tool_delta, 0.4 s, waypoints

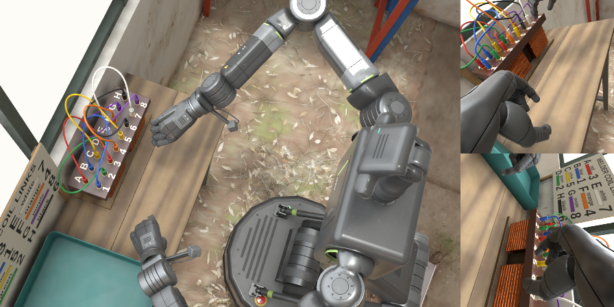R -49 1340 539, -49 85 18, -56 -15 -82, 26, tips 15 19 124, 15 75 125, 6 43 74, -10 40 66, -21 39 60. L -46 1413 281, 13 97 22, 45 14 -88, 26, tips 15 -18 124, 15 -75 126, 6 -44 74, -10 -41 66, -21 -39 60. Base. Camera 1509, 10 94 34, 99 -10 0

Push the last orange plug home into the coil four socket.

R538405511506543535501t500500500i499500500m500500500r500500500l500500500 L500500500500500500501t500499500i500500499r500500499l500500500 B500500500
